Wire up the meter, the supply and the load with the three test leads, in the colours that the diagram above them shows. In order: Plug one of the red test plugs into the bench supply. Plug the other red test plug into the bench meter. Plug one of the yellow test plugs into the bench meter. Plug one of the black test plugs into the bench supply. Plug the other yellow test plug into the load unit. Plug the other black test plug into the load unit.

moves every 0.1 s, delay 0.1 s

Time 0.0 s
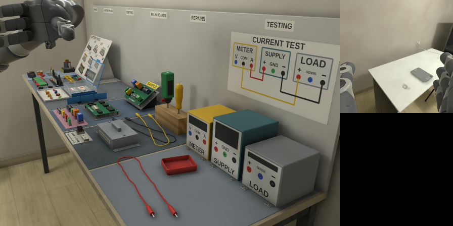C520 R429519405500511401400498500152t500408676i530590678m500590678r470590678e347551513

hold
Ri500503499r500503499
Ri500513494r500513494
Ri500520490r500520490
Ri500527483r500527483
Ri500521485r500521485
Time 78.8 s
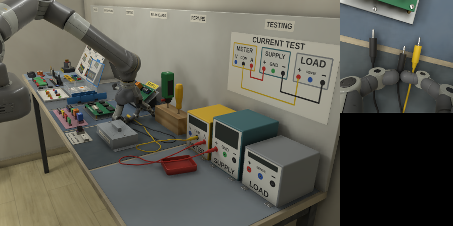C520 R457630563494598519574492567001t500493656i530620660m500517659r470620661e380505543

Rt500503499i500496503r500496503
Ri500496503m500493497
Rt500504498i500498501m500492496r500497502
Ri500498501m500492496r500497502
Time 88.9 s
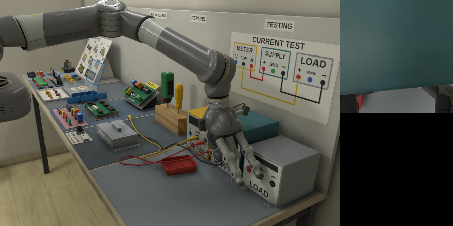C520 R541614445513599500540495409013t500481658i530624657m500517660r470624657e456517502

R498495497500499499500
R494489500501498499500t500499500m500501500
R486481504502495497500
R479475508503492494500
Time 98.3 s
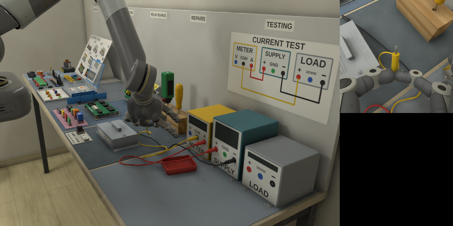C520 R485607498504577564599504488000t500485658i530601674m500506661r470601674e439478500

R529496457501517501500t500510494i500497501m500484489r500497501e517507483
R529497457501517501500r500499500
R529497458501518501500t500509495i500497501m500485491
R530498459501518501500
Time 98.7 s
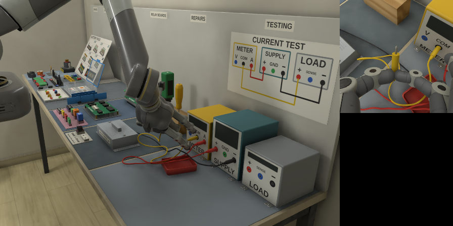C520 R498605479519576562593508463000t500485658i530596676m500506661r470594677e447481492

R530499460501517501500t500511493m500482488e515513486
R531499460501517501500t500513492m500479485e514514488
R531501460502518501500t500515491m500477483e514515487
R531502461502518500500t500517490m500474481e514516487
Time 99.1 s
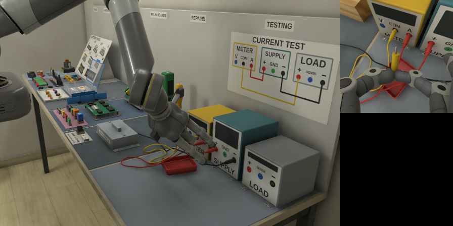C520 R512605460533575557579511440000t500485658i530595676m500506661r470595676e454486485

R532503462502517499500t500518488m500472478e514517488
R533505464502517500500t500519487m500470476
R534509466501517500500
R534512469501516499500
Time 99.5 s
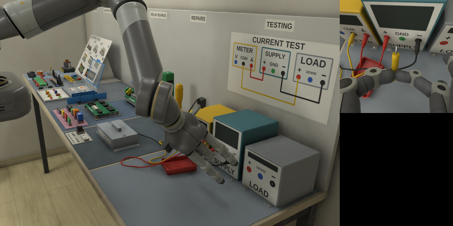C520 R527606443546574549560515422000t500486658i530594676m500506661r470595676e460494478

R531515476501512499500
R526516482500508499500e509524495
R518513490500505499500
R510510497
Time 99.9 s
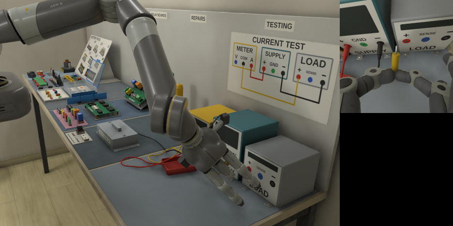C520 R541613431554573542545516412000t500486658i530594676m500506661r470595676e466504473

R505505500t500518488m500472478r500499500
R501502500499501500500t500515491i500497501m500476483r500496502
R500500501t500512493i500494502m500481487r500494502
Rt500510495i500497501m500484490r500497501
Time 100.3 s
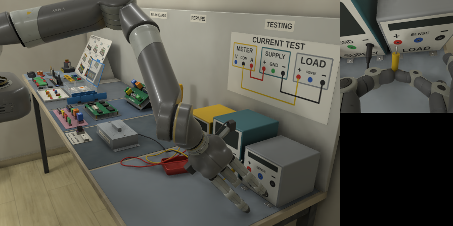C520 R543615430555573540543516411000t500486658i530594677m500506661r470594677e467508473

Rt500510494i500501500r500501500
Rr500503499
R500500500500500501500
R500501500498499503500i500502499r500502499
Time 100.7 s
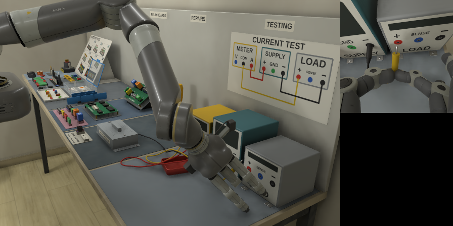C520 R543615430556573540543516411000t500486659i530593677m500506662r470592677e467508473

R500503499496498507500
R500504500495498511500
R500505500494498513500t500511493m500482488
R499506499493498514500t500513492m500480486
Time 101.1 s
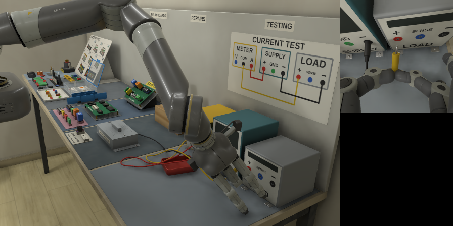C520 R543617430545582537543516411000t500486659i530594676m500506662r470594677e466509475

R500506499493497514500t500514491m500477484
R500506499492497515500t500516489m500475481
R501505500492498515500t500518488m500472478e503518504
R503502501493498515500t500519487m500470476e503517500
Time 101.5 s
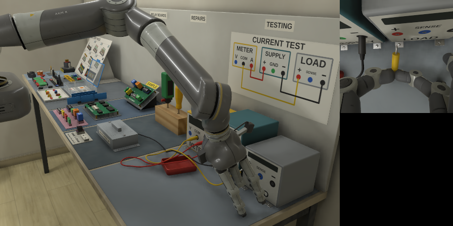C520 R543619429524593528544515411000t500486659i530594676m500506661r470594677e467513477

R505498502494498513500t500518488m500472478
R506496502495499510500t500515490i500499501m500476482r500499500
R506496504497499507500t500517489i500499500m500473480
R507498505t500519487m500471477r500501500
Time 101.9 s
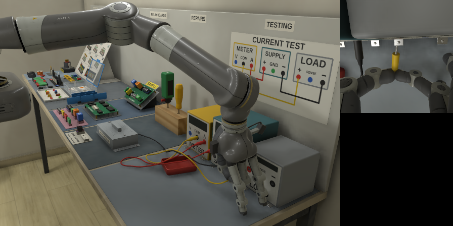C520 R545619430506598519543515411000t500486659i530594677m500506662r470593677e468519476

R506499503t500518488m500471478r500501500
R504498501t500515490i500498501m500476482r500497501
R502499501t500512493i500495502m500481487r500494502
Rt500510494i500498501m500483489r500497501
